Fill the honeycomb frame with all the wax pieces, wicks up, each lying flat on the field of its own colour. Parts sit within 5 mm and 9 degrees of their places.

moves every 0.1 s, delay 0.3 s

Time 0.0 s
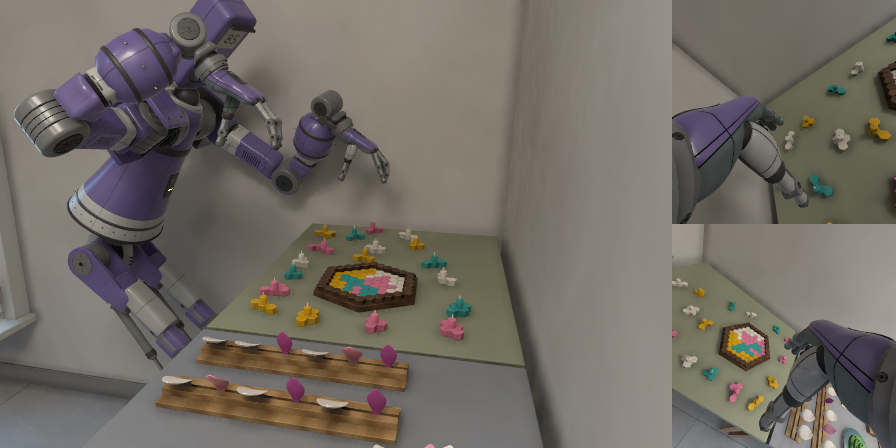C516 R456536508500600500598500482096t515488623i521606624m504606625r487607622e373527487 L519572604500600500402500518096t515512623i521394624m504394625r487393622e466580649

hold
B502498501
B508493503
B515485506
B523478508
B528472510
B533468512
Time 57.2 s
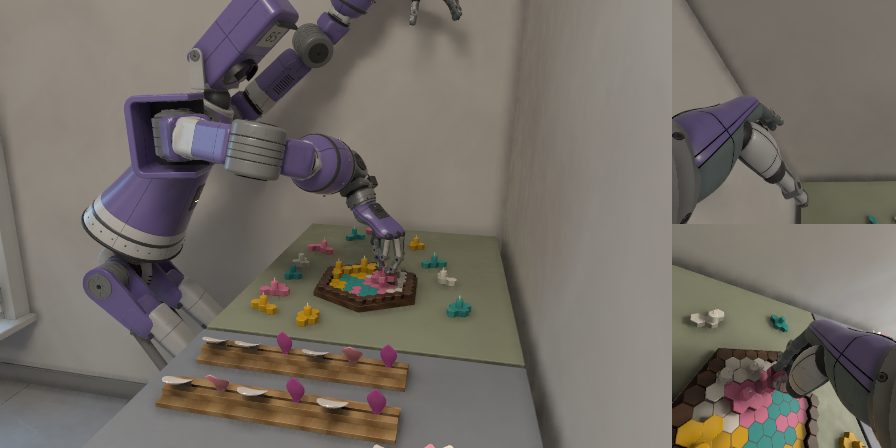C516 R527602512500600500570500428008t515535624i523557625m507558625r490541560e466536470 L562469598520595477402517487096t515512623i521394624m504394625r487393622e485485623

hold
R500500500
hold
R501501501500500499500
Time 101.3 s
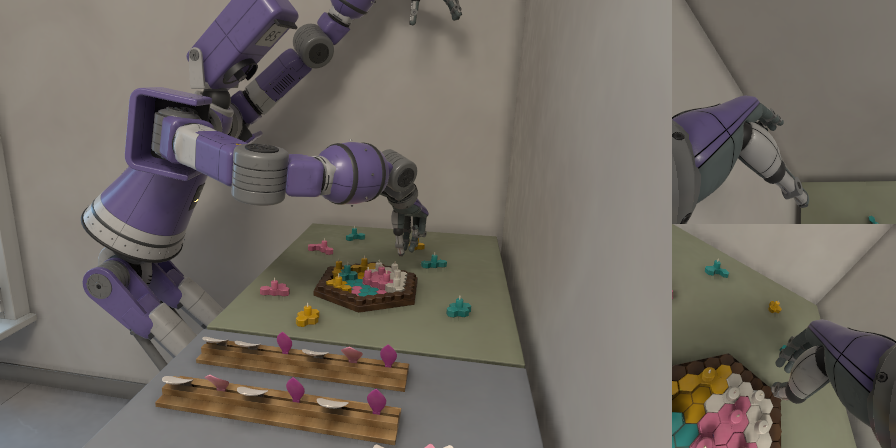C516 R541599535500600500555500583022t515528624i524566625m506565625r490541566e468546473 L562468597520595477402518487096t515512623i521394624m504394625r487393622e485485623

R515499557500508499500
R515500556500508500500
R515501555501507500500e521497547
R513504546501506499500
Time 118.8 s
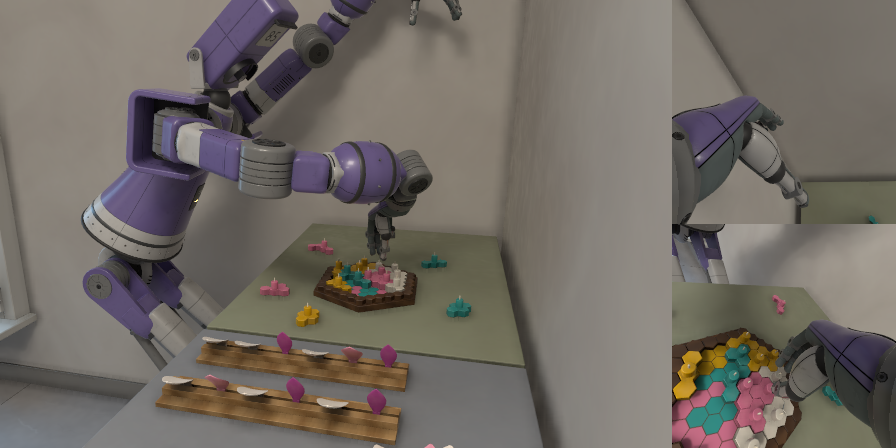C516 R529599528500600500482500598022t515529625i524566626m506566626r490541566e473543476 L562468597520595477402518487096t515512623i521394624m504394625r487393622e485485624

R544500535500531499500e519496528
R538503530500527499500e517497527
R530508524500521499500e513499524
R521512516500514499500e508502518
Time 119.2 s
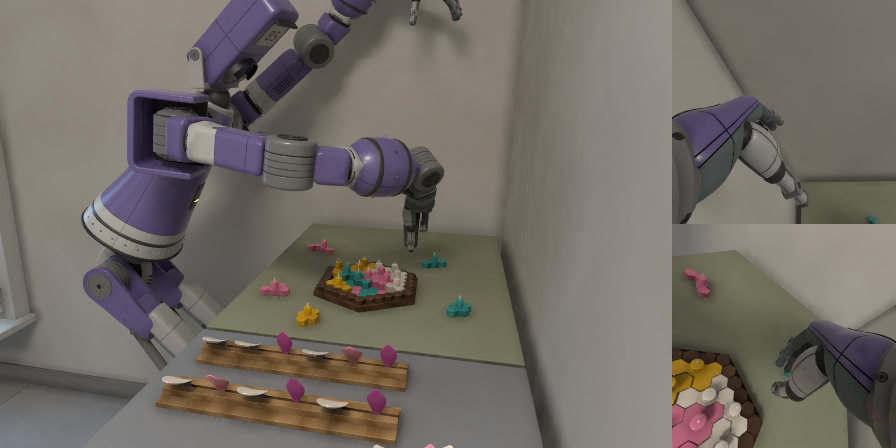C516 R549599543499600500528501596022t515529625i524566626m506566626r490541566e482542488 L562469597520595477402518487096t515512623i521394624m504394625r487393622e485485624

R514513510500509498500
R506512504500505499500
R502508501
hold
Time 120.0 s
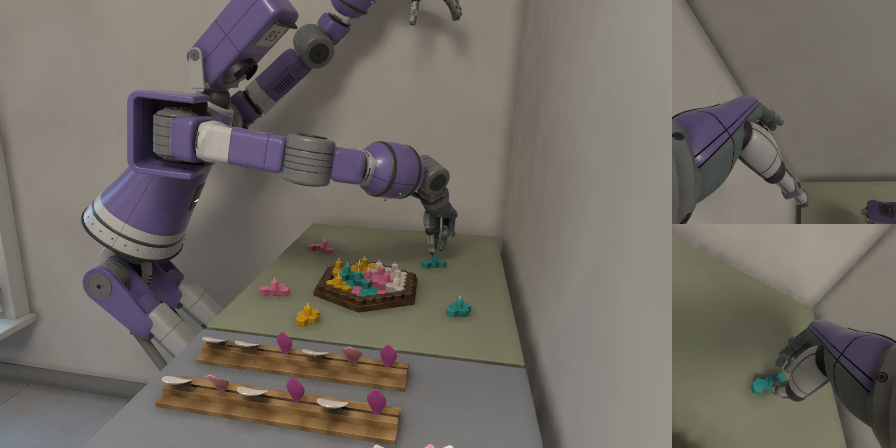C516 R561605552500600500555500583022t515529625i524566626m506566626r490541566e486544497 L562469597520595477402518487096t515512623i521394624m504394625r487393622e485485624

R500515500
R500515500t500506500i500494500m500494500
R501510500t500506499i500493499m500494499
Rt500506500i500494500m500494500
Rt500503499i499498499m500499499
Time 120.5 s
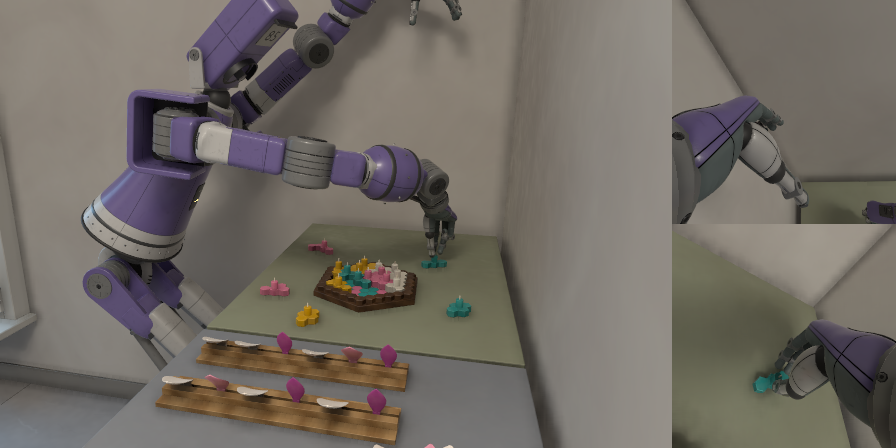C516 R561609552500600500555500584012t515534625i524561626m506561626r490541566e486546498 L562469597520595477402518487096t515512623i521394624m504394625r487393622e485485624

Rt501508497i499498498m500498498r500500498
Rr500500497
R500497500t501507498i499497499
R499492500t501506498r500500497
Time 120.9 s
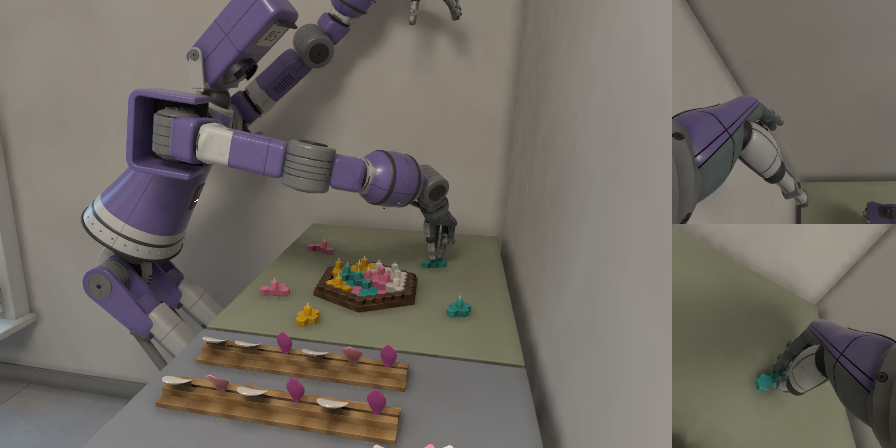C516 R562610553500600500555500584008t515535625i524558626m506558626r490541566e486547498 L562468597520595477402518487096t515512623i521394624m504394625r487393622e485485624

R500485500
R499481499500499500500r500500497
R494478495500496500500
R487477490500491500500e493487484
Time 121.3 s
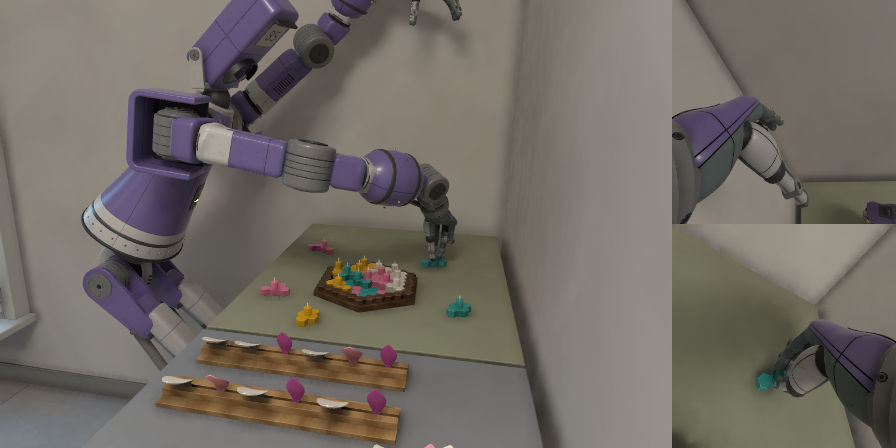C516 R561608552500600500555500584007t515536624i524559625m506558625r490541562e486546498 L562469597520595477402517487096t515512623i521394624m504394625r487393622e485485624

R479479484500486500500r500501499e489489478
R471483478500482500500e485494473
R463489473500477501500e482499471
R458493469500473501500e481501472
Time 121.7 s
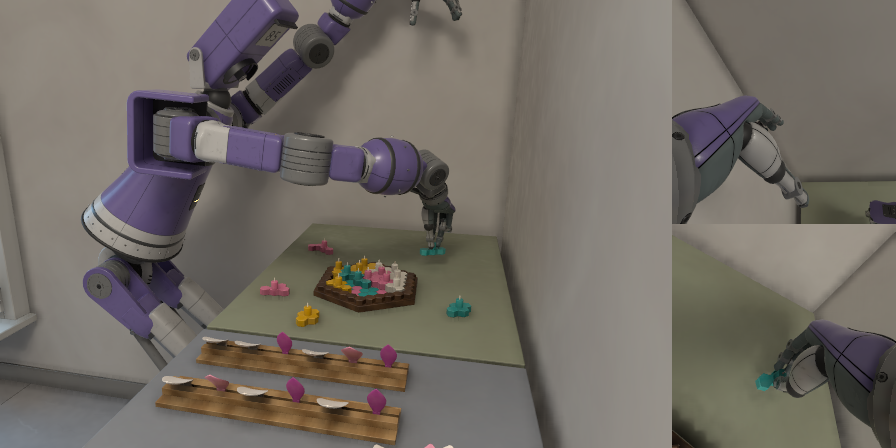C516 R558599550500600500547500588007t515536624i524559626m506558625r490541560e484541491 L562469598520595477402517487096t515512623i521394624m504394625r487393622e485485624

R455497466500471501500e478504472
R455499466501471501500e479503475
R455501467500471501500e480502478
R455501467500471501500e479501479
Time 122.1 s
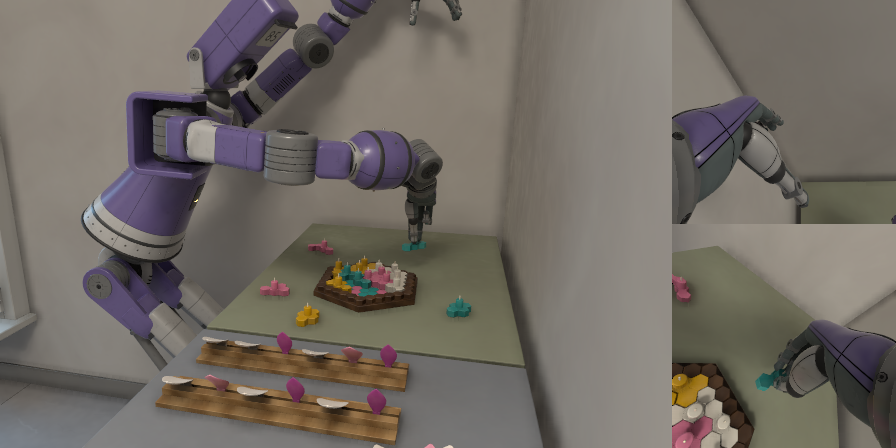C516 R542595538501600499515500599007t515536624i524559626m506558625r490542559e475541479 L562468597520595477402518487096t515512623i521394624m504394625r487393622e485485624

R456501467500472501500e480500481
R459501470500474501500
R466500475499478501500
R473501479499482501500
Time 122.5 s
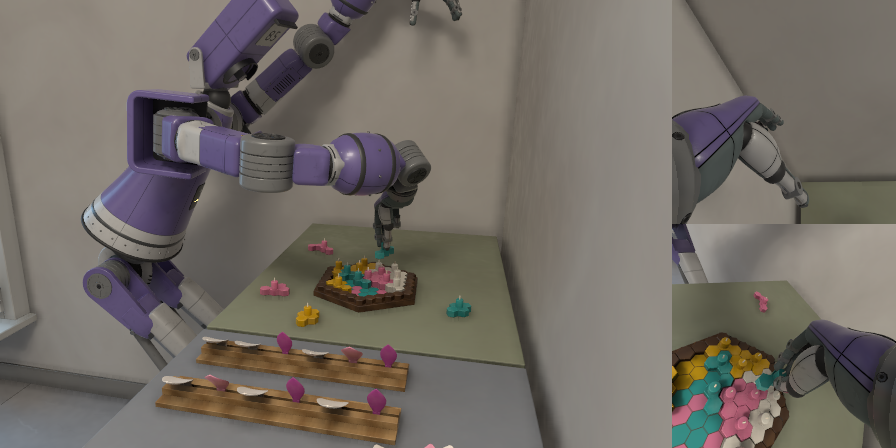C516 R523595525501600500474500597007t515536624i524559626m506558625r490542559e466541470 L562469598520595477402517487096t515512623i521394624m504394625r487393622e485485623

R482504486500488501500
R488507491500492501500
R494507496
R498507499
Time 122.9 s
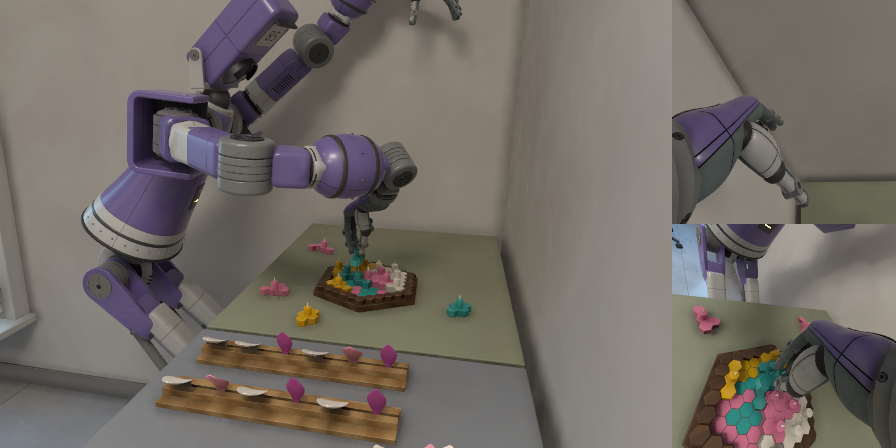C516 R510595515501600500447500585007t515536624i524559626m506558625r490542559e460541465 L562469597520595477402518487096t515512623i521394624m504394625r487393622e485485623

R500506500
R500504500
R500502500
Rt500505499
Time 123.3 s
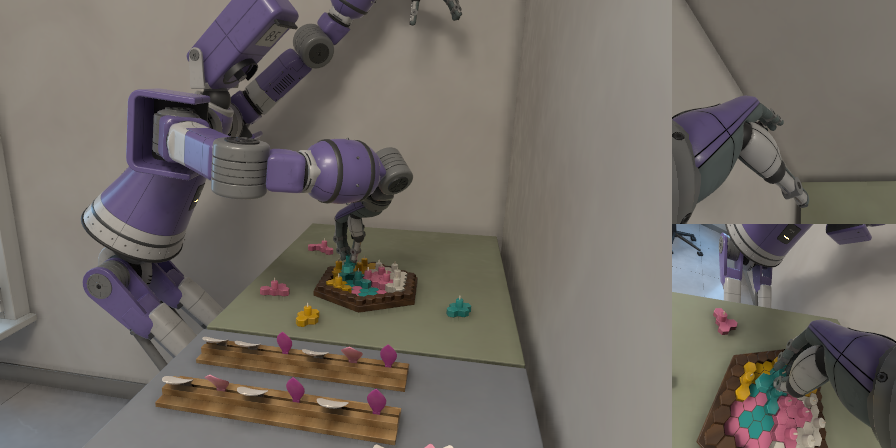C516 R507597513500600500443500582007t515536624i524559626m506558625r490542559e459542465 L562469597520595477402518487096t515512623i521394624m504394625r487393622e485485623

hold
hold
R500501500500499500500
R500504500500499501500
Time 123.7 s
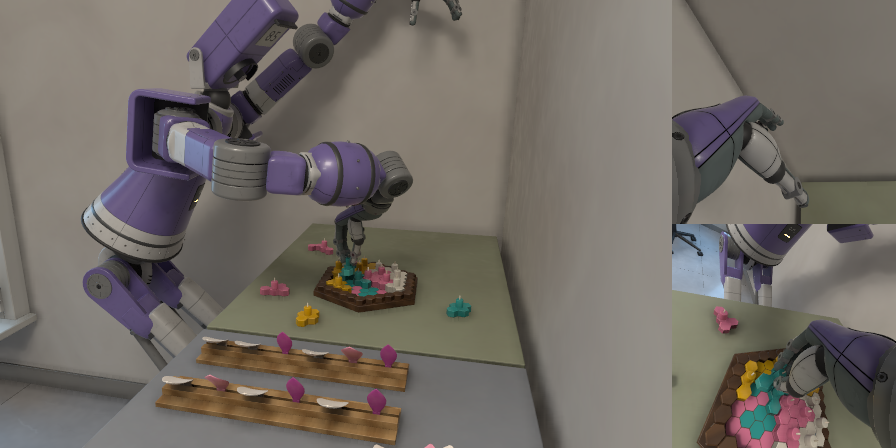C516 R507599513500600500443500582008t515536624i524558625m506558625r490542559e459543465 L562469597520595477402518487096t515512623i521394624m504394625r487393622e485485623

R501506500
R501506500501499501500
R500506499
R500506499501499501500
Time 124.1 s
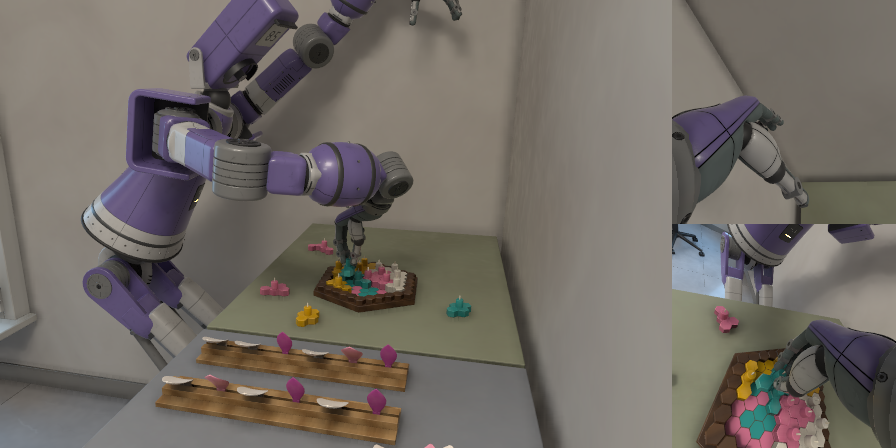C516 R507599513500600500442500582008t515535624i524558625m506558625r490542559e460543465 L562469597520595477402518487096t515512623i521394624m504394625r487393622e485485623

R501506500
R501506500500499501500
R500506500
R500506500
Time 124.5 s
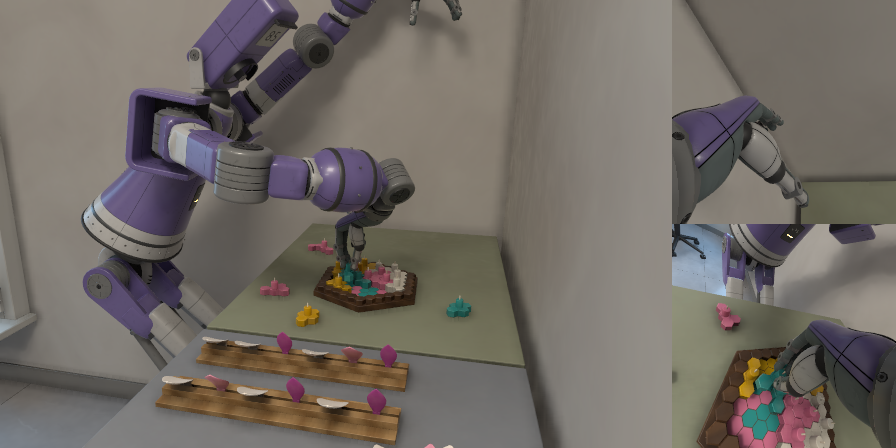C516 R508602513498600501442498581008t515535624i524558625m506558625r490542559e460544466 L562469597520595477402518487096t515512623i521394624m504394625r487393622e485485623

R500506500
R500505500500501500500
R500505500
R500505500e500498500
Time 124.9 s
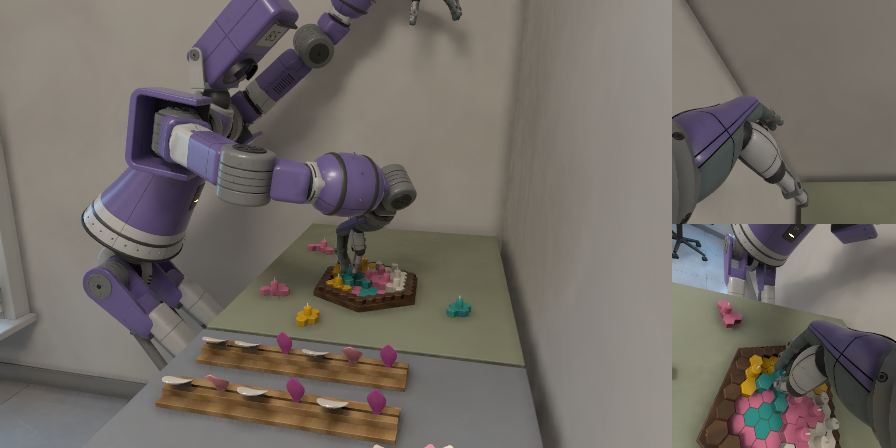C516 R508605513497600501441497581008t515535625i524558625m506558625r490542559e461546467 L562469597520595477402518487096t515512623i521394624m504394625r487393622e485485623

hold
R501501500500501499500
hold
hold
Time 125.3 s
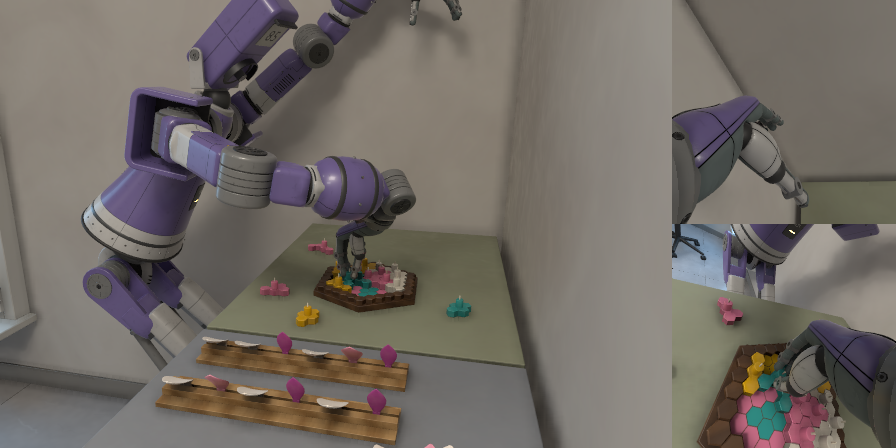C516 R508607513497600501442497581008t515535625i524558625m506558625r490542559e461546467 L562469597520595477402518487096t515512623i521394624m504394625r487393622e485485624

R500501500m500498499
R500502500t500502500i500499500m500499500
Rt500499500i500501500m500501500
Ri500501500m500501500
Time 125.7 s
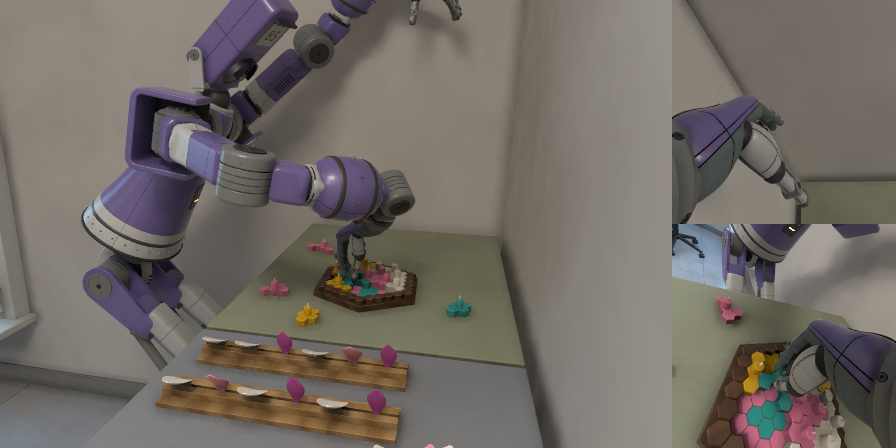C516 R508607513498600501442498582008t515536624i524558625m506558625r490542559e461546467 L562469597520595477402517487096t515512623i521394624m504394625r487393622e485485624

Rt500498500i500502500m500502500
R500500500t500497500i500502500m500503500
R500497500t500494500i500505500m500506500r500500501
R500493500r500499504
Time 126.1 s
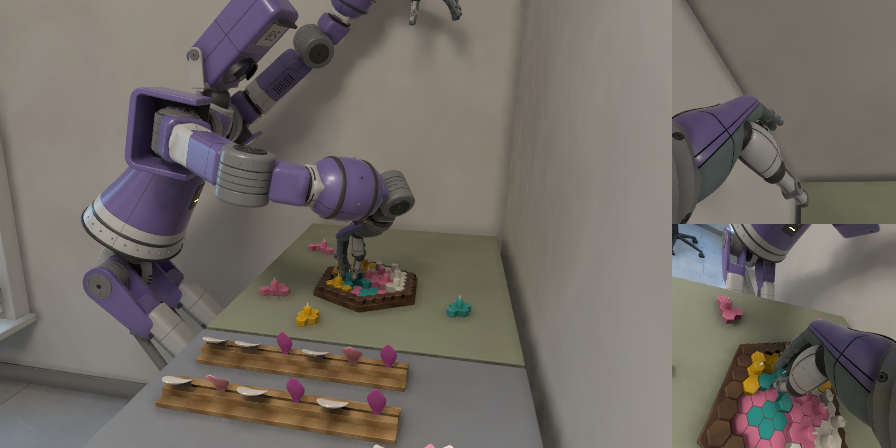C516 R508607513498600501442498582010t514534625i524560626m506560625r490542559e461546467 L562469598520595477402517487096t515512623i521394624m504394625r487393622e485485624

R500488500m500503500r500499505
R500486500r500499505
R500486500t501500500
R499487500499500499500
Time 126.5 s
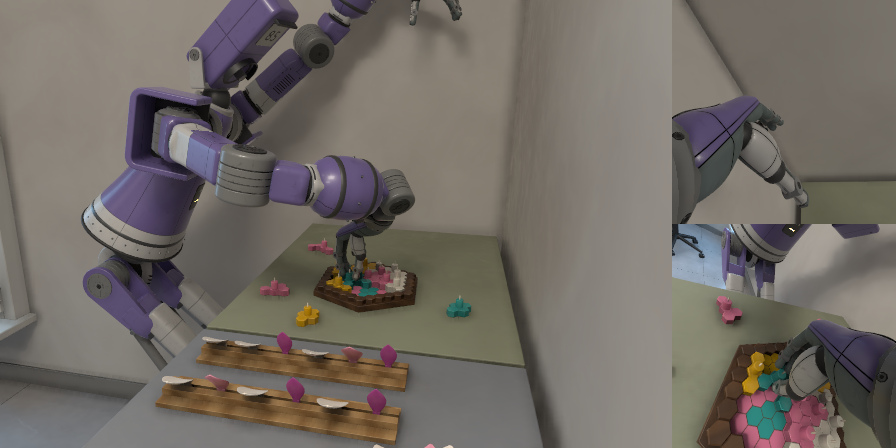C516 R508605513498600501442498582021t514529625i524565626m506565625r490541562e461545466 L562469597520595477402518487096t515512623i521394624m504394625r487393622e485485624

R492490500499502499500r500500501
R484494499499505499500
R473498497500508499500
R465499496500511500500
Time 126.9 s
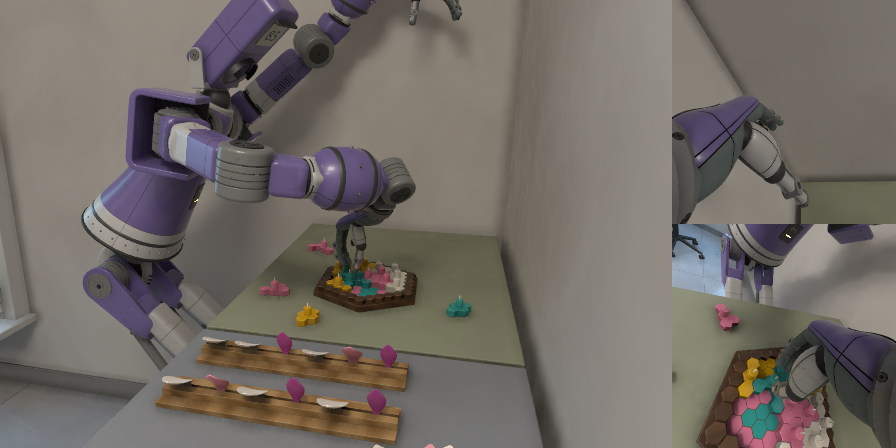C516 R508600513499600500442499582022t515528625i524565626m506565625r490540565e459543465 L562469597520595477402517487096t515512623i521394624m504394625r487393622e485485624

R458500495500513500500
R453500495500515500500
R450500495500515500500
R453500495501514501500
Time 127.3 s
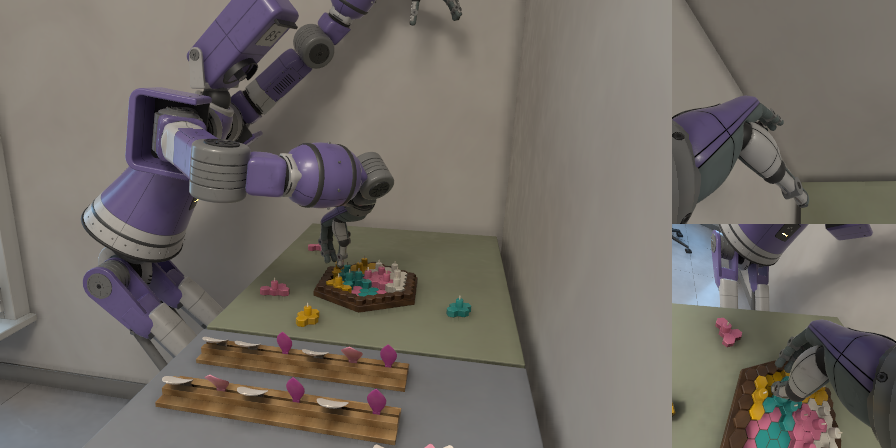C516 R498599512500600500451500587022t515528625i524565626m506565625r490540566e449542459 L562469597520595477402517487096t515512623i521394624m504394625r487393622e485485624

R460504495501512501500
R468508496501510501500
R479512498500507500500
R486514499500504500500
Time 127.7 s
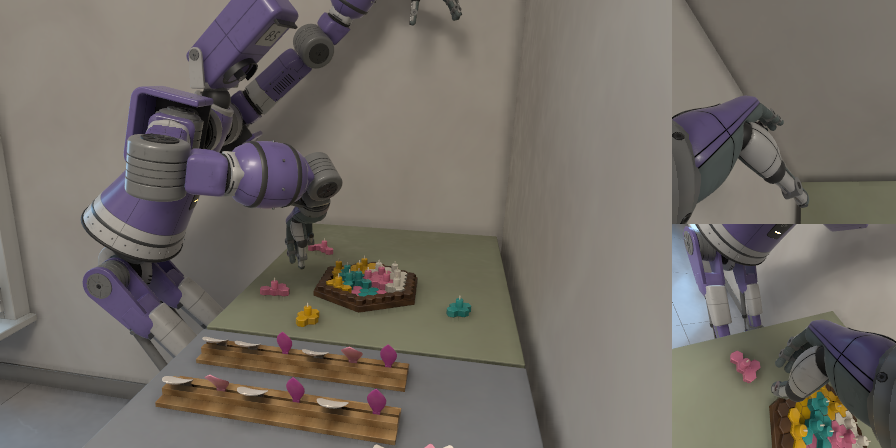C516 R476599510500600500473500596022t515528625i524565626m506565625r490540566e421539451 L562469597520595477402517487096t515512623i521394624m504394625r487393622e485485624

R493511499500502500500
R498507499
hold
R500501500
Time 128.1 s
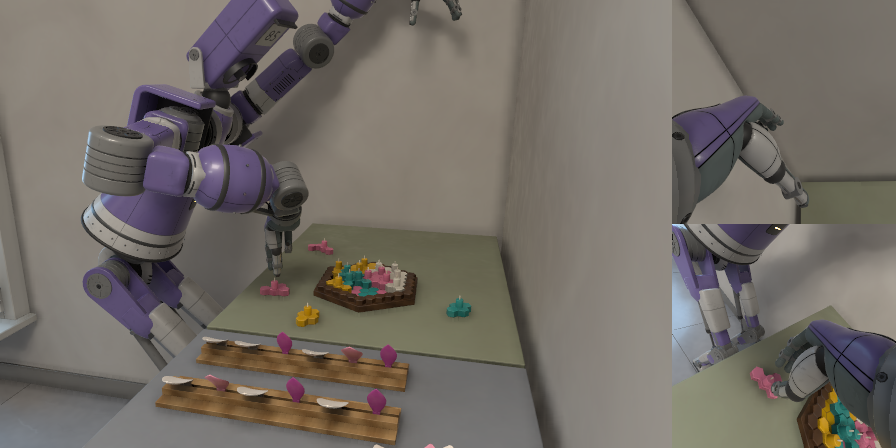C516 R467604509500600500482500598022t515528625i524565626m506565625r490540566e414537451 L562469598520595477402517487096t515512623i521394624m504394625r487393622e485485624

hold
hold
R500508500t500504500i500496500m500497500
R501515500t500506500i500494500m500495500
R501515500t500506500i500494500m500495500
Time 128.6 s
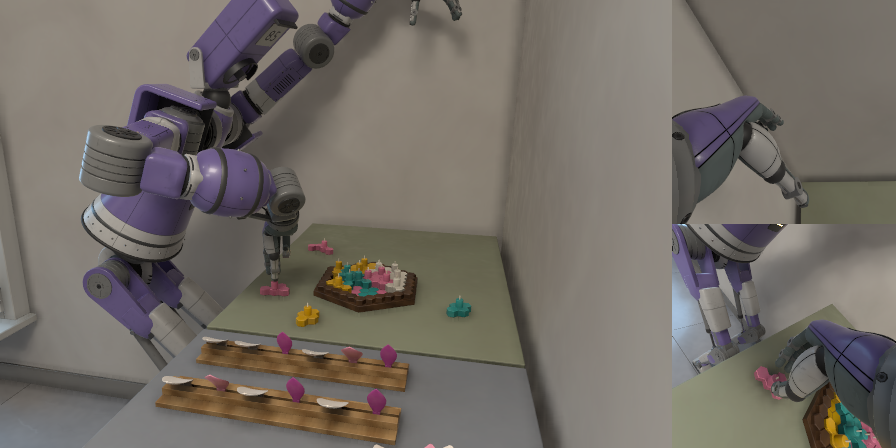C516 R467605509500600500482500598022t515528625i524565626m506565625r490540566e414537451 L562469597520595477402518487096t515512623i521394624m504394625r487393622e485485624

R500509501t500505500i500493500m500495500
R499504500t500505500i500493500m500495500
R500501500t500500499i499498500m500495500
Rt500505498i499497498m500499499
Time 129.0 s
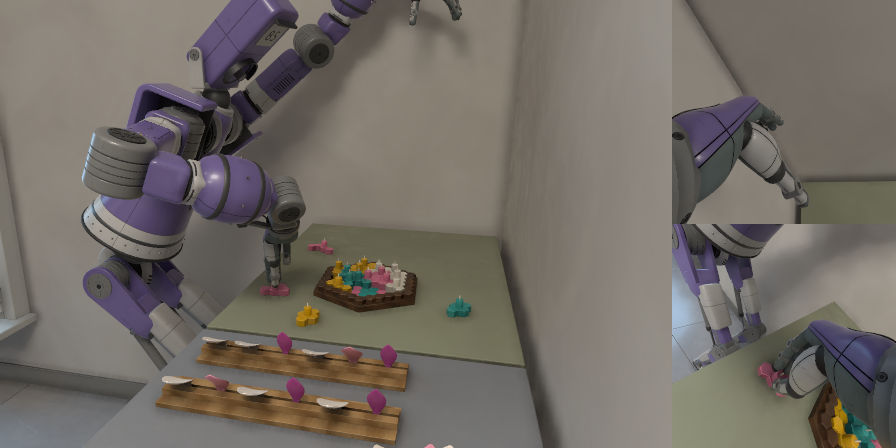C516 R467610509500600500482500598011t515534625i524559626m506561625r490540566e415539451 L562469597520595477402517487096t515512623i521394624m504394625r487393622e485485624

Rt501508497i499496498m500498498r500500497
R500497500i499497499
R500492500r500500497
R500486500i499496499r500500497
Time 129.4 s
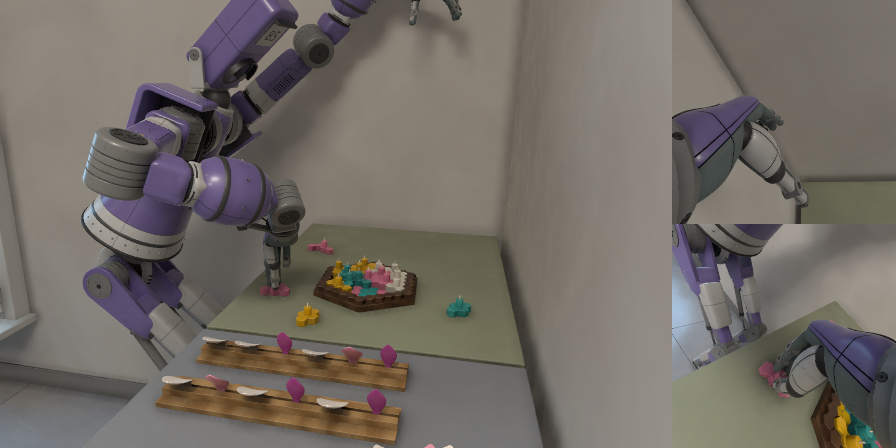C516 R467611509500600500482500598008t515534624i524556626m506558625r490540566e415539451 L562469597520595477402518487096t515512623i521394624m504394625r487393622e485485624

R501481500t500506499
R508478499500498501500
R517477497500496501500r500501498
R528479495500494500500
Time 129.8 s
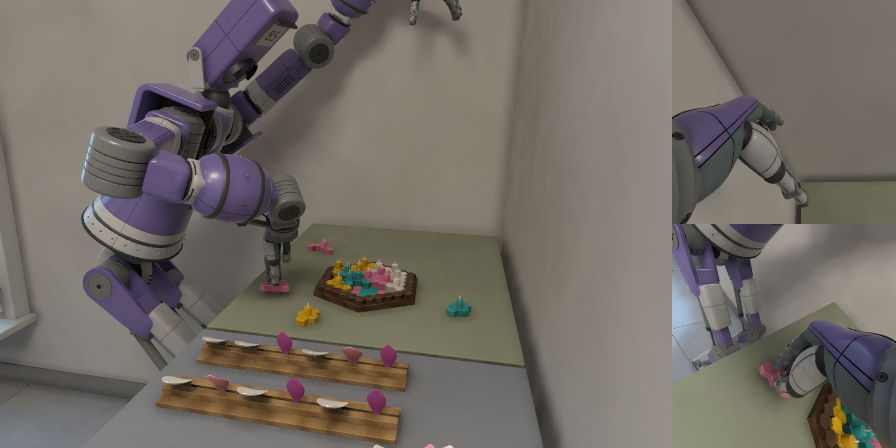C516 R467606509500600500482500598007t515535624i524557626m506559625r490540561e414537451 L562469597520595477402517487096t515512623i521394624m504394625r487393622e485485624

R538483494500492500500e536503502
R547489493500490500500e549501507
R554493491500489500500e555503512
R557497490500488500500e557506517
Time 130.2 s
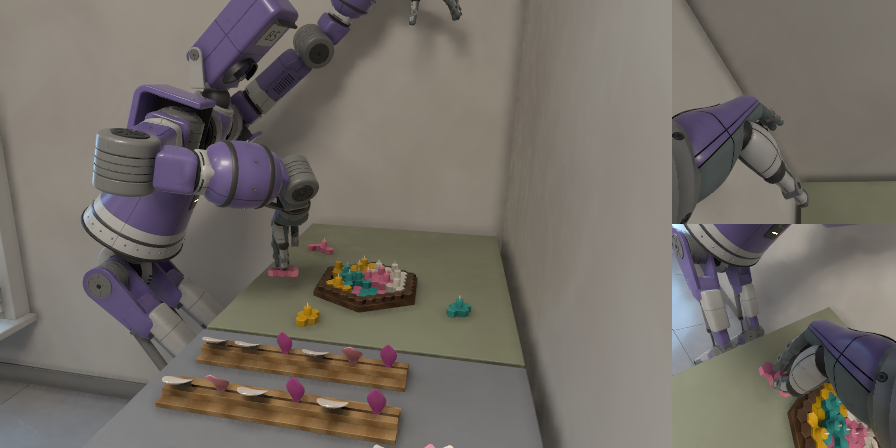C516 R476597508500600500476500597007t515535625i524556626m506559625r490541559e424539452 L562469597520595477402518487096t515512623i521394624m504394625r487393622e485485624

R556500491500488500500e555504521
R555500491499488499500
R550501491499489499500
R544504493499491499500
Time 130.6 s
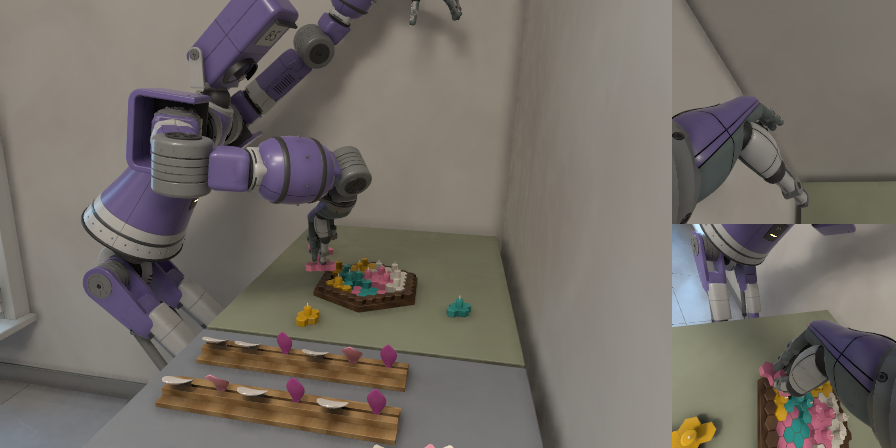C516 R498595504499600501460499592007t515535625i524556626m506559625r490541559e447540458 L562469598520595477402517487096t515512623i521394624m504394625r487393622e485485624

R535508494499493500500
R523511495499495500500
R514514497500497499500t502506498
R506515499500498499500
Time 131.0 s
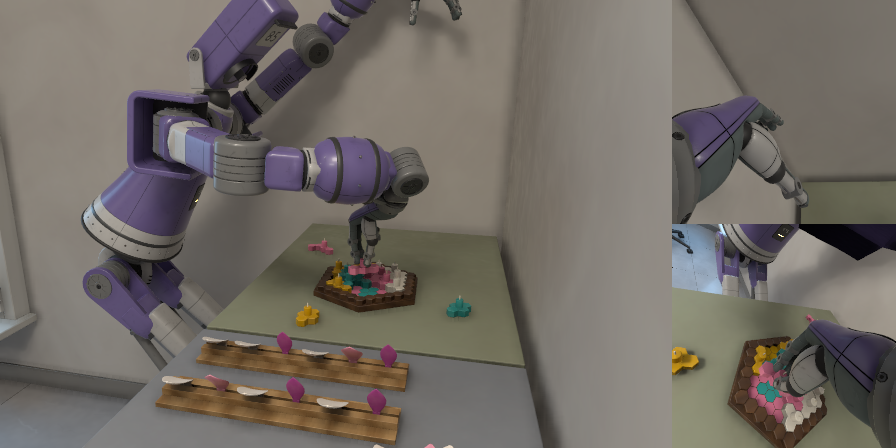C516 R518595500500600500447499585007t515535625i524556626m506559625r490541559e465542469 L562469597520595477402518487096t515512623i521394624m504394625r487393622e485485623

R502512499
R500508499499500500500
R500506500t501505499i499497499
Rr500500501
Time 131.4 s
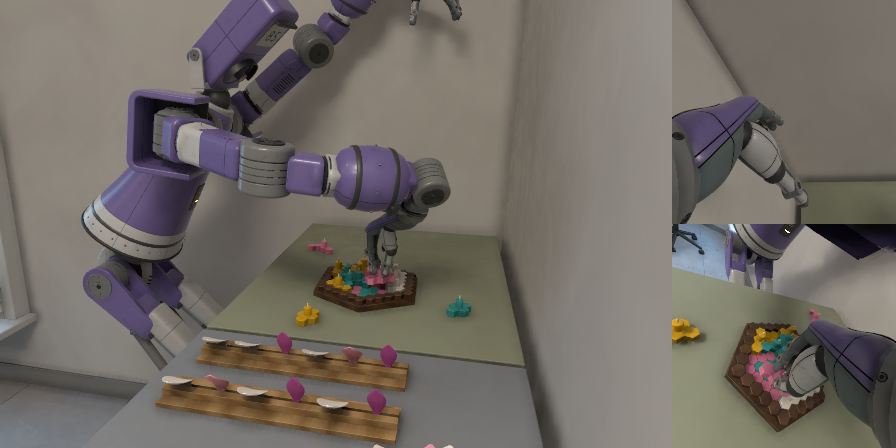C516 R523601499500600501444499583007t515535624i524556626m506559625r490541559e469544473 L562469597520595477402518487096t515512623i521394624m504394625r487393622e485485623

hold
hold
hold
R500501500
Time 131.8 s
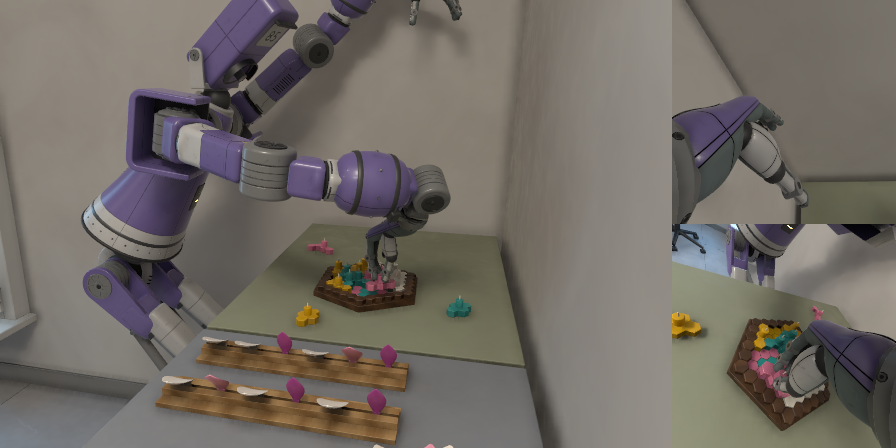C516 R523603499500600500444500583007t515535625i524557626m506559625r490541560e470545474 L562469597520595477402518487096t515512623i521394624m504394625r487393622e485485623

R499502500501499500500
R499504500
R500505500
R501506500
R501506500
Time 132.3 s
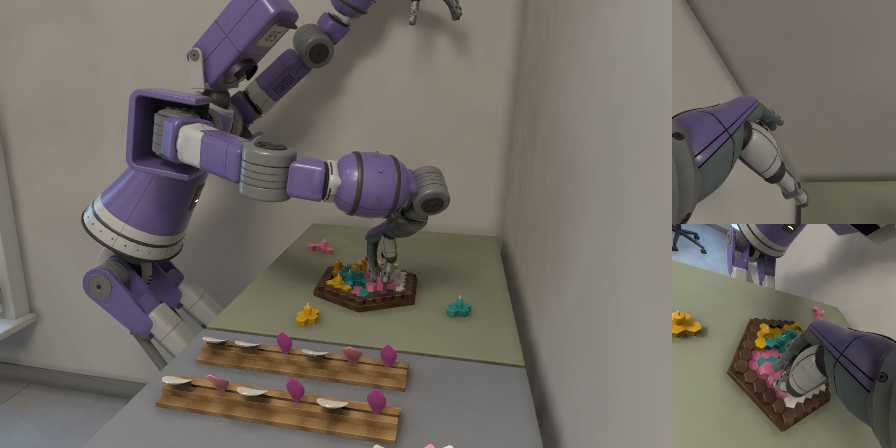C516 R523604499500600501443499582007t515535625i524557626m506559625r490541560e470545474 L562469597520595477402518487096t515512623i521394624m504394625r487393622e485485623

R500506500
R500505500
R501504500
hold
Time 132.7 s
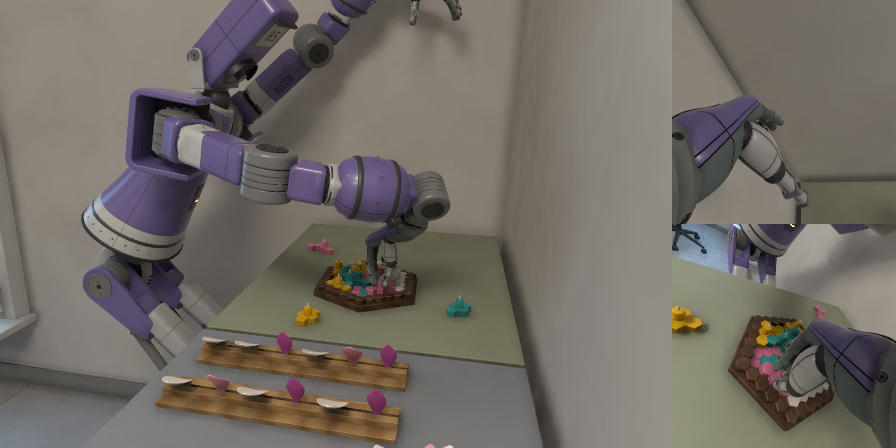C516 R523606499500600501443499582007t515535625i524557626m506559625r490541560e470547474 L562469597520595477402518487096t515512623i521394624m504394625r487393622e485485623

R500501500
hold
hold
hold
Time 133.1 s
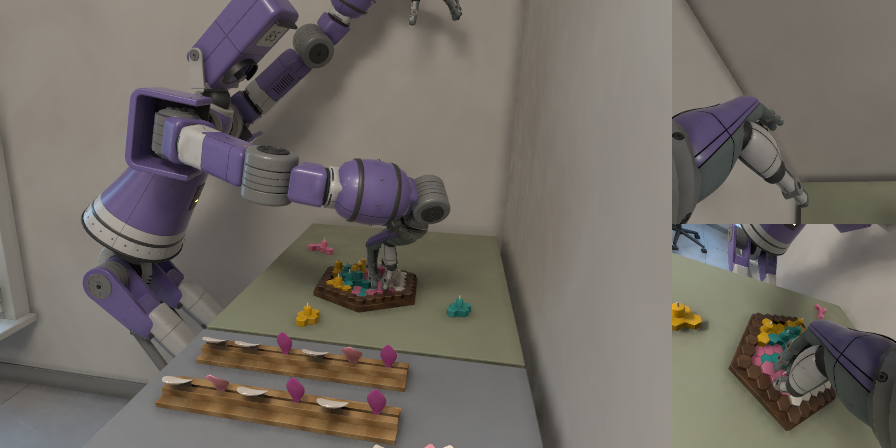C516 R523607499500600501443499582007t515535625i524557626m506559625r490541560e470547475 L562469598520595477402518487096t515512623i521394624m504394625r487393622e485485623

R500501500t500504499i499498499m500499500
R500502500t500501500i500499500
Rt500499500i500501500m500501500
Rt500499500i500501500
Rt500498500i500502500m500502500
R500500500t500498500i500503500m500503500
R500497500t500495500i500508500m500506500r500500501
R500493500i500509499r500499503e500493499
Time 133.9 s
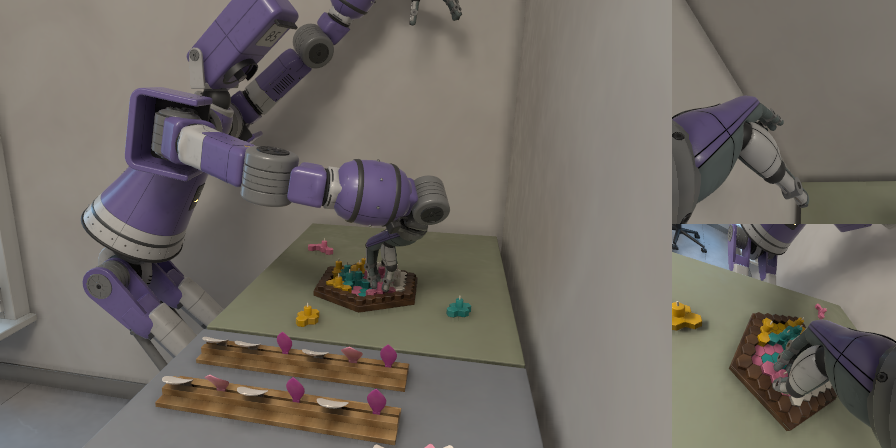C516 R523608499500600501443499582011t515533625i524558626m506560625r490541560e470547475 L562469597520595477402518487096t515512623i521394624m504394625r487393622e485485623

R500488500i500505499m500502500r500499504
R500485500r500499504
R500485500i500499500
R501487500r500500502
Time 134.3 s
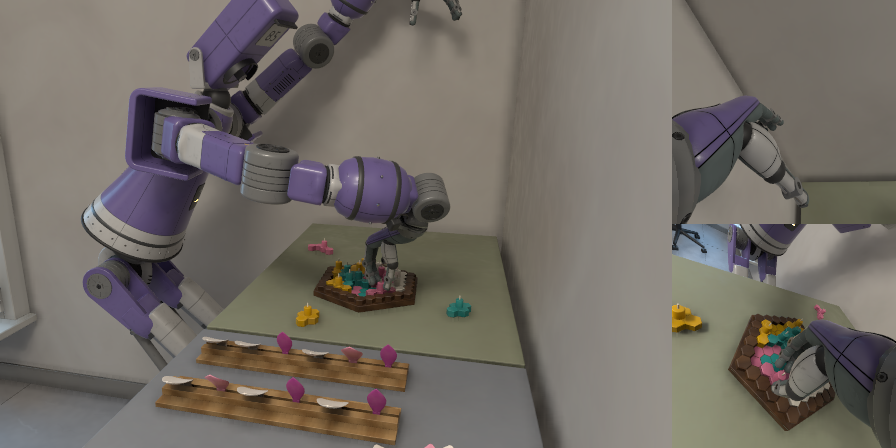C516 R523605499500600501443499582022t515529625i524566625m506566625r490540563e470545474 L562469597520595477402518487096t515512623i521394624m504394625r487393622e485485624

R505491498499505500500
R510494497499512500500
R516497495500521500500
R521499493500527500500
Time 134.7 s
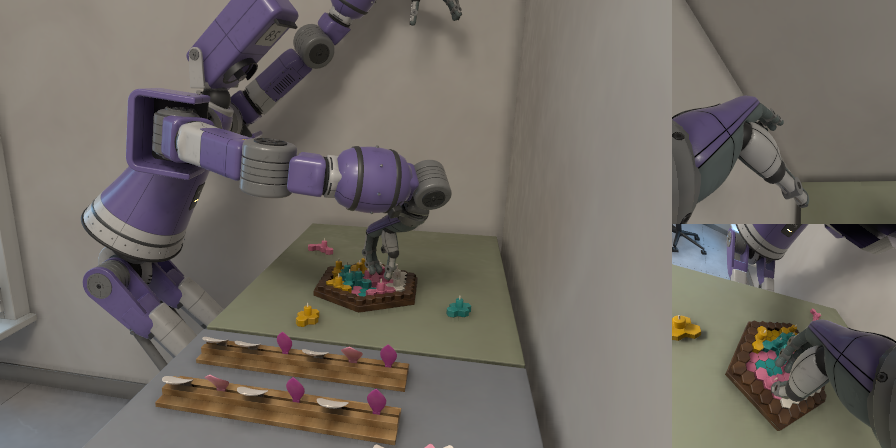C516 R524599499500600500445500584022t515528625i524565625m506565625r490540566e470543474 L562469598520595477402517487096t515512623i521394624m504394625r487393622e485485624

R525501491500532500500
R529501491500536500500e496498497
R530500490500539499500e496497494
R531499489500540499500e495499494
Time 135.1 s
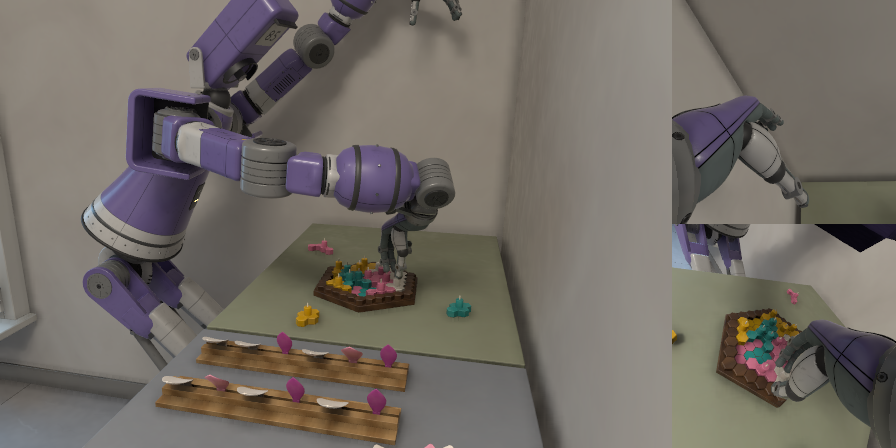C516 R532599496499600500479500598022t515528625i524565625m506565625r490540566e470544474 L562469597520595477402518487096t515512623i521394624m504394625r487393622e485485624

R531500489500539499500e495498495
R530501490500538499500
R530500490499538499500
R529500491499537499500
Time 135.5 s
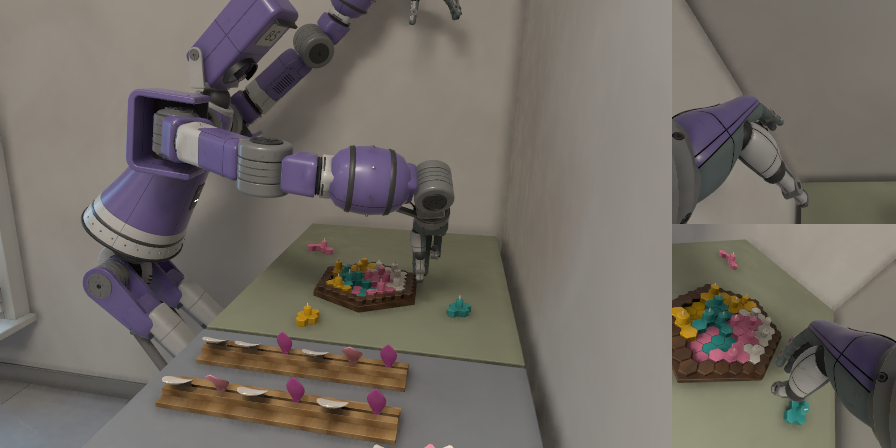C516 R545599492499600500535500594022t515528625i524565625m506565625r490540566e468543472 L562469597520595477402518487096t515512623i521394624m504394625r487393622e485485624

R525504492500532499500
R520508494500526499500
R514513496500518500500
R508513498500511500500
